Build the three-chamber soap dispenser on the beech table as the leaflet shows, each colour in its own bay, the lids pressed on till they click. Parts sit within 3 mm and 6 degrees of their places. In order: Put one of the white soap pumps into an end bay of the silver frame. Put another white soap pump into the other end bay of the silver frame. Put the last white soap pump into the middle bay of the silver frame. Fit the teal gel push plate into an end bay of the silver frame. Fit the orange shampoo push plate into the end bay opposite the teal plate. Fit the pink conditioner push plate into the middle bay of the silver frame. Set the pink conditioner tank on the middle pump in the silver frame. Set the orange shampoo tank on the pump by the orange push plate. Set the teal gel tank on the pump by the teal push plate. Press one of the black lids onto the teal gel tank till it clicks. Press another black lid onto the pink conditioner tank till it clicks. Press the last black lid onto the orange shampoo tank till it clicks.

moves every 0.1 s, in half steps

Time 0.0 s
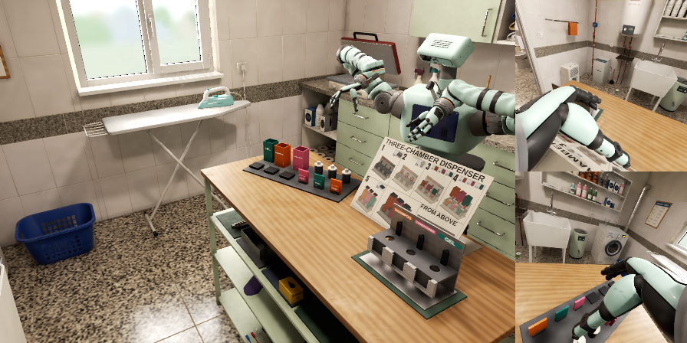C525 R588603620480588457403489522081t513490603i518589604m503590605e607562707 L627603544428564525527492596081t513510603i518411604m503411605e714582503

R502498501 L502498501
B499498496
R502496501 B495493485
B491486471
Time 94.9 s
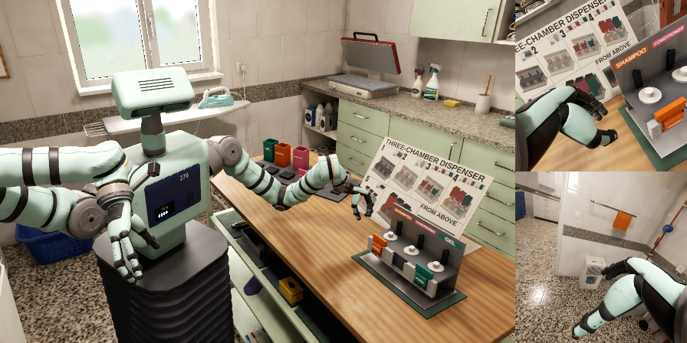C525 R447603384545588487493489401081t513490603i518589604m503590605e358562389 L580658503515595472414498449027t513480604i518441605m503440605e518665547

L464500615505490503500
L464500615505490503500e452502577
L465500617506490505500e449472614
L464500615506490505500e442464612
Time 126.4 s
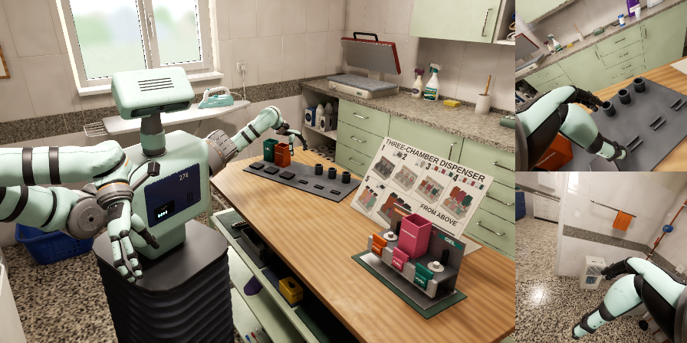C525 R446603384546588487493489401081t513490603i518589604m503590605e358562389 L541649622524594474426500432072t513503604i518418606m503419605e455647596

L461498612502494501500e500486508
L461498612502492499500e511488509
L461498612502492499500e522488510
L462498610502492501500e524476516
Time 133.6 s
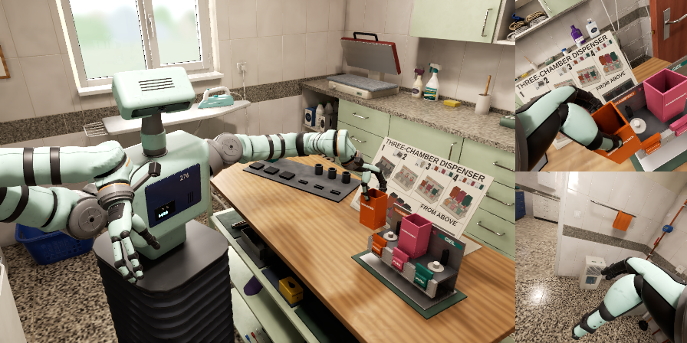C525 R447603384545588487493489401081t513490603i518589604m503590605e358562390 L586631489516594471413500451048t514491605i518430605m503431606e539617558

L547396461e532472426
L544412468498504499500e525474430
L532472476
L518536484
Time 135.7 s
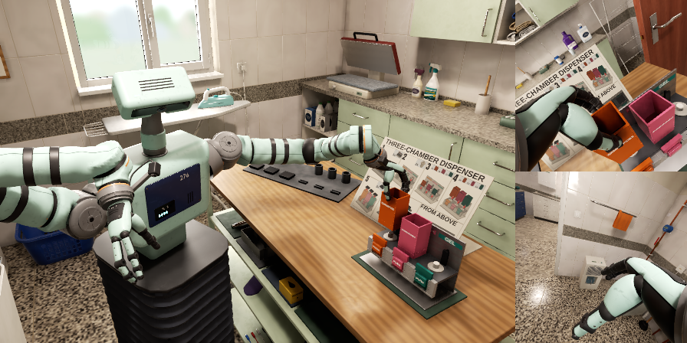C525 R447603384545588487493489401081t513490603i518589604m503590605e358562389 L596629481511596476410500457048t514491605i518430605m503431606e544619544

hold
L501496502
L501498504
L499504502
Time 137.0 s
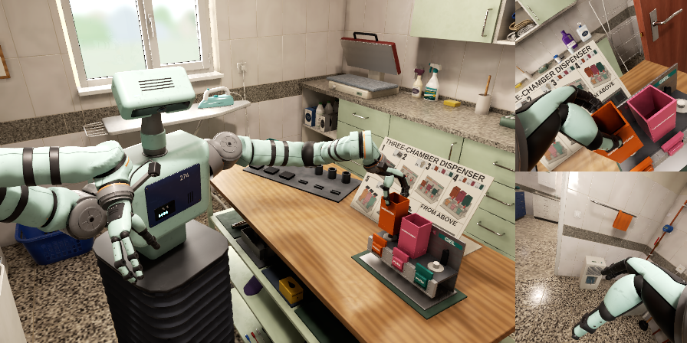C525 R447603384545588487493489401081t513490603i518589604m503590605e358562389 L597633481511596476410500457048t514491605i518430605m503431606e543622544

L498526501
L498532501
L499528502
L497514503
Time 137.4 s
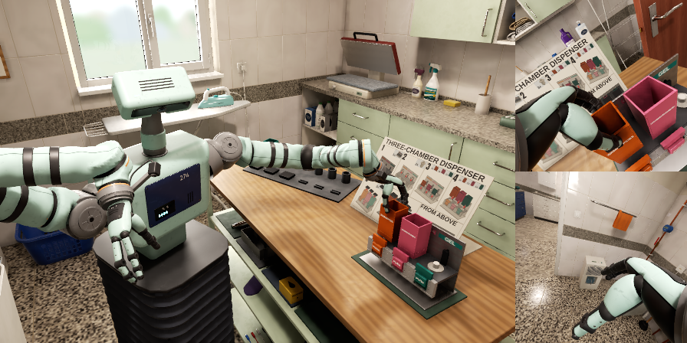C525 R447603384545588487493489401081t513490603i518589604m503590605e358562389 L597640481511596476410500457048t514491605i518430605m503431606e542625546

L496502501
hold
hold
L498498501t498505500i500494500m500493500
Lt497509500i500491500m500492501
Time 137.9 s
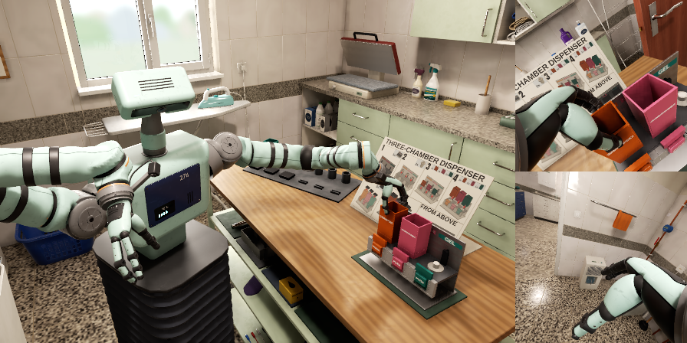C525 R447603384545588487493489401081t513490603i518589604m503590605e358562389 L597640481511596476410500457048t514491605i518430605m503431606e542626546

Lt497510499i500491499m500491500
Lt499506499
Lt500500499i499500500m501498499
Lt500497500i500502500m501498498
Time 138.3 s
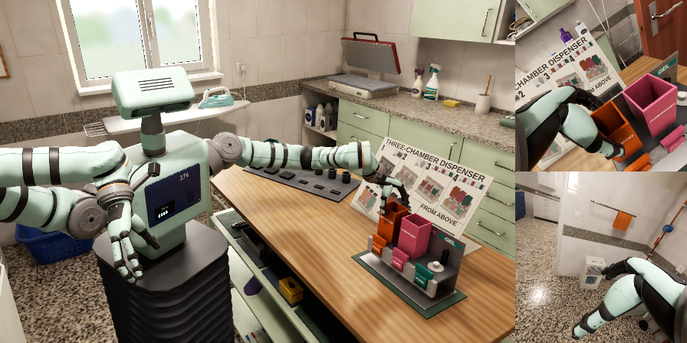C525 R447603383545588487493489401081t513490603i518589604m503590605e358562389 L597640481511596476410500457065t512500605i518421605m503423606e542626546

hold
Lm500501499
Lm500502500
Lm500502501
Lt500501500
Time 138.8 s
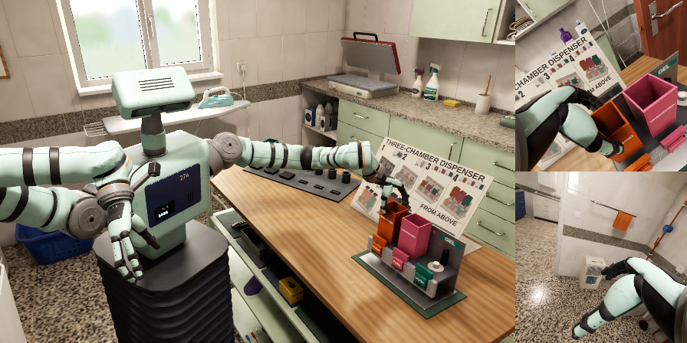C525 R447603384545588487493489401081t513490603i518589604m503590605e358562389 L597641481511596476410500457061t512497605i518423605m503424605e542626546

hold
L498492501t501503500i500498501m500497500
L497464503t501506500i500495501m500495500
L496440514i500496500
L494460548500498500500m500497500
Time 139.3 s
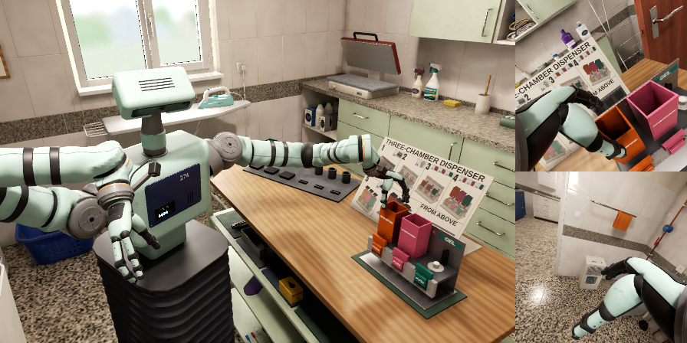C525 R447603383545588487493489401081t513490603i518589604m503590605e358562389 L597634483511596476410500457070t513502605i518419606m503420606e543622546

L488496585500496500500
L486522605498496501500e460502596
L484534613498494501500e450506597
L483536616500494500500e439508596
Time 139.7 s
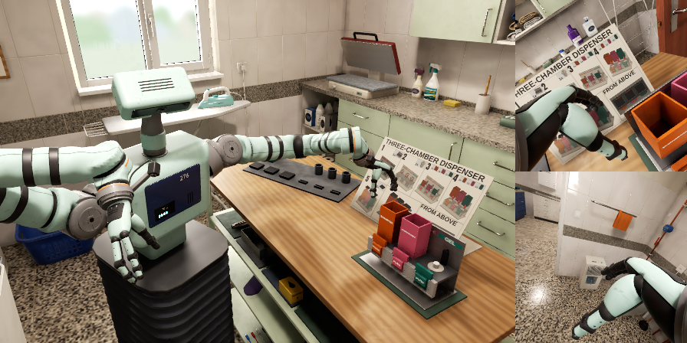C525 R447603384546588487493489401081t513490603i518589604m503590605e358563389 L594637504513596475411499454072t513503605i518419605m503418606e534621566

L480534613500494500500e434510587
L474532613500492500500e431522575
L470528614502492499500e424542567
L466522615502492499500e421550556
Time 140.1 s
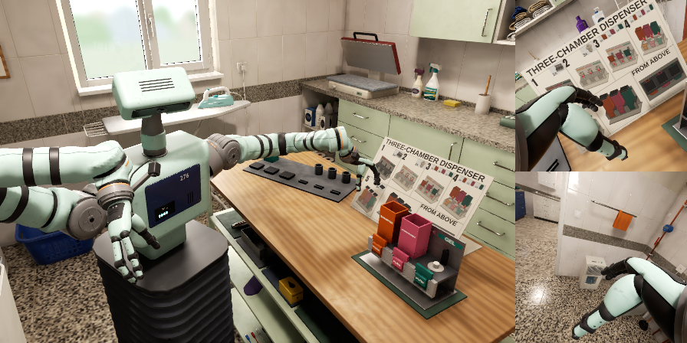C525 R447603384545588487493489401081t513490603i518589604m503590605e358563389 L590644525514596474413499450072t513503605i518419605m503418606e518627583

L462520616500492500500e418552546
L460518615500492500500e415550538
L455514614502492499500e414546533
L449510614502492499500e412540527
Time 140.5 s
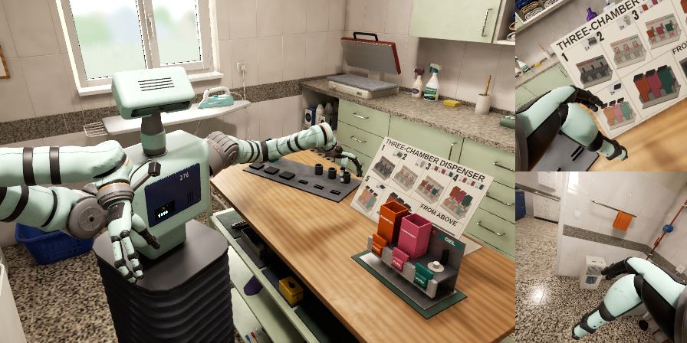C525 R447603384545588487493489401081t513490603i518589604m503590605e358562389 L581649554516595474416500446072t513503605i518419605m503418606e499639592

L444508611501492502500e414536520
L441504610501492502500
L439502609502492499500
L436502607502492499500
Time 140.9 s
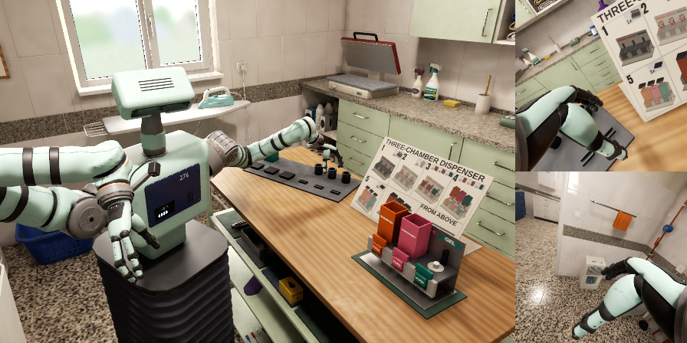C525 R447603384545588487493489401081t513490603i518589604m503590605e358562389 L569650578518595475419500441072t513503605i518419605m503418606e480645596

L436500605500492500500e425518502
L436498605500492500500e434516497
L436498605500492500500e440512495
L438500605500492500500e448506495
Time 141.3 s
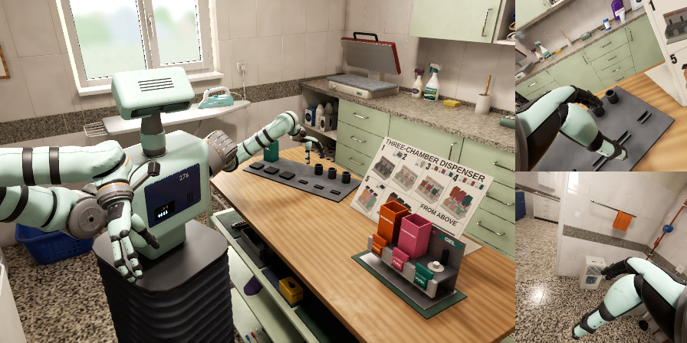C525 R447603384545588487493489401081t513490603i518589604m503590605e358562389 L557650598520595475422500438072t513503605i518419605m503418606e466649596

L438500607500492500500e457502496
L440498606500492500500e465496500
L440498606500492500500e473494502
L442496605500492500500e482490503
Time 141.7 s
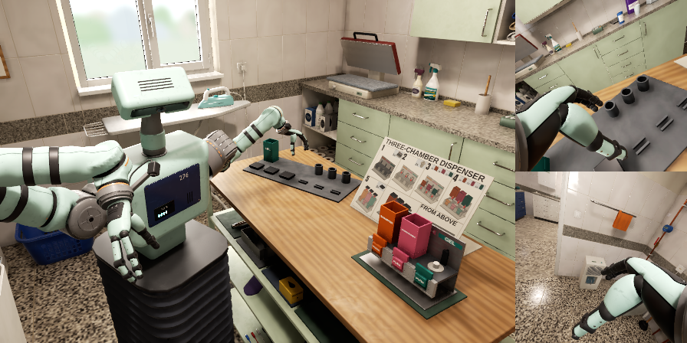C525 R446603384545588487493489401081t513490603i518589604m503590605e358562389 L542650625522594475426500433072t513503605i518419605m503418606e458648596

L444496605500492500500e488484508
L443496607502492499500e493480511
L443496607502492499500e500476513
L445496607502492499500e507468517
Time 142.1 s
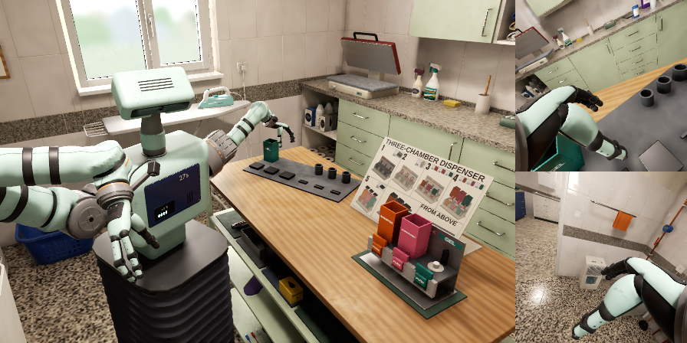C525 R446603384546588487493489401081t513490603i518589604m503590605e358562389 L531649646523594476429500430072t513503605i518419605m503418606e456643598

L444498605500492500500e515460521
L444498605500492500500e522450523
L447496602502490499500
L455496585
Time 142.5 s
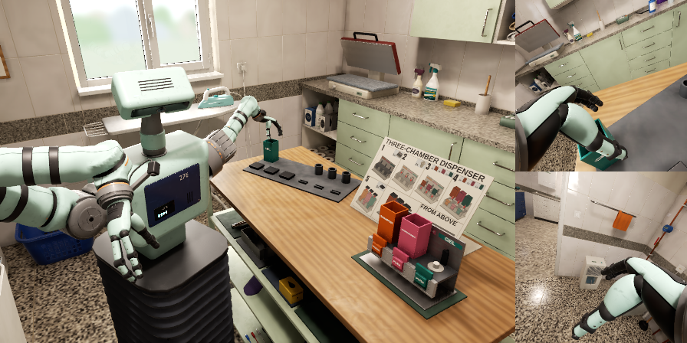C525 R446603384546588487493489401081t513490603i518589604m503590605e358562389 L517649672526593476433500426072t513503605i518419605m503418606e461631604

L465496563502494501500
L481496533
hold
hold
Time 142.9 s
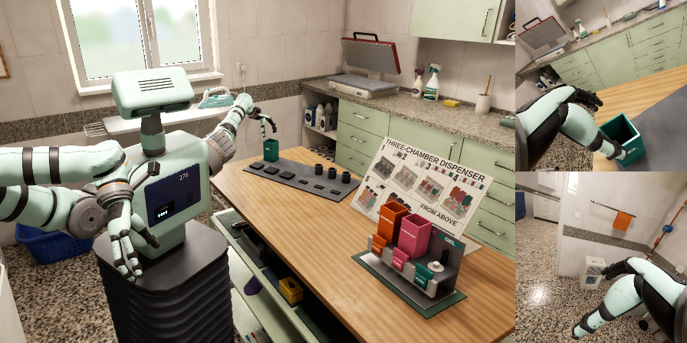C525 R446603384546588487493489401081t513490603i518589604m503590605e358562389 L512649681527594477435500424072t513503605i518419605m503418606e465622606

hold
hold
hold
L501496496
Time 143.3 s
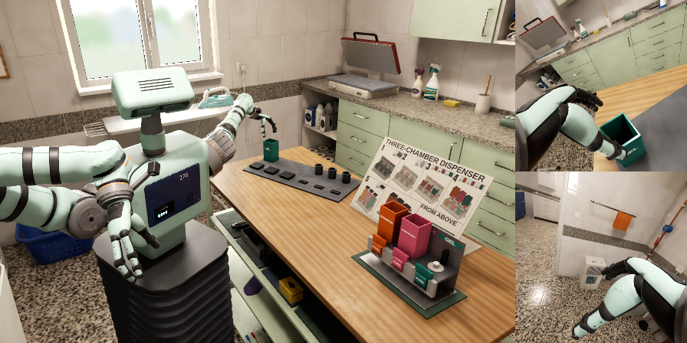C525 R446603384546588487493489401081t513490603i518589604m503590605e358562389 L512649681526594478435500424072t513503605i518419605m503418606e465622606

L503496495
hold
hold
hold
L503520495
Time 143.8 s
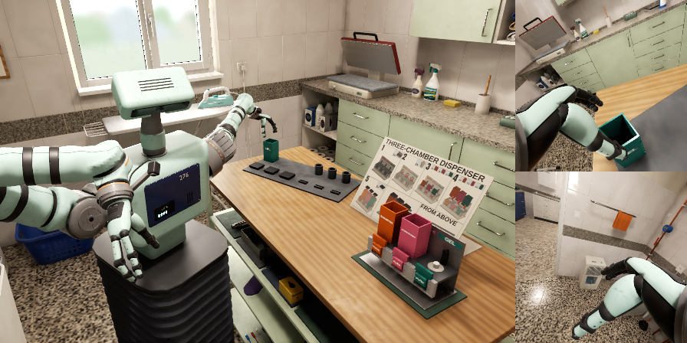C525 R446603384545588487493489401081t513490603i518589604m503590605e358562389 L513649681526594478435500424072t513503605i518419605m503418606e465623606

L506542492
L506546492
L506542494
L505522494
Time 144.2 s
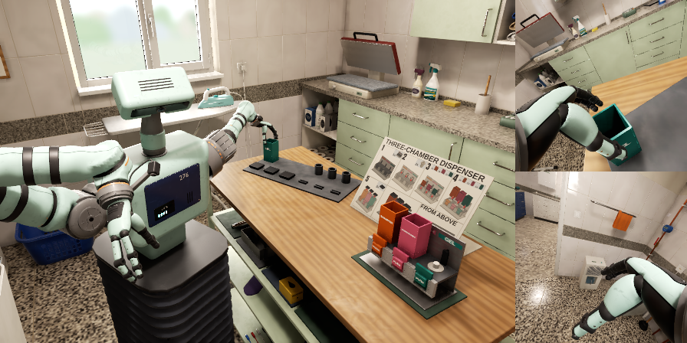C525 R446603384545588487493489401081t513490603i518589604m503590605e358562389 L514660680526594477435500424072t513503605i518419605m503418606e465629604

hold
L499496498
L499496498
Lt501494500i500505501m500506500
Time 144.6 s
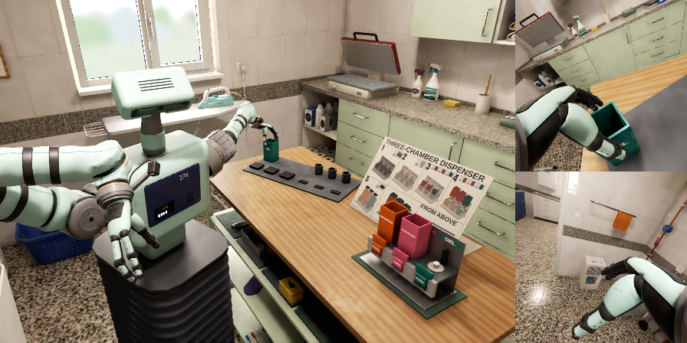C525 R446603384546588487493489401081t513490603i518589604m503590605e358562389 L514660680526594477435500424072t513503605i518419605m503418606e465629604

Lt501491500i500509501m500509500
Lt501491500i500509501m500509500
Lt501492500i500506500m500508500
Lt501494500i500504500m500506500
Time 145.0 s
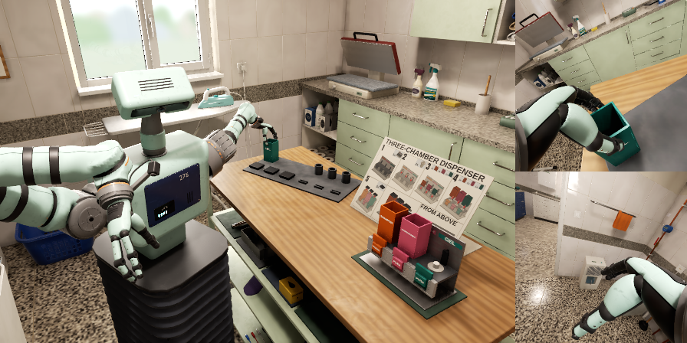C525 R446603384545588487493489401081t513490603i518589604m503590605e358562389 L514660680526594477435500424053t514494605i518428606m503428606e465630604

Li500503500
Lt501494499i500503499m500504499
Lm500505499
Lt500494499i500503499m500507498
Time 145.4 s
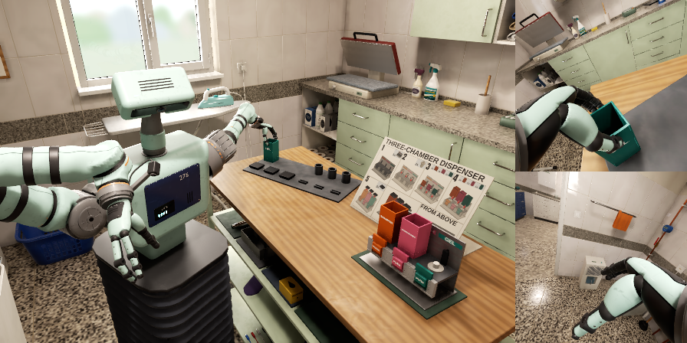C525 R446603384545588487493489401081t513490603i518589604m503590605e358562389 L514661680526594478435500424049t515492605i518430606m503431605e465630604

Li500505500m500508499
Lt500494500i500507500m500508499
Li500507500
hold
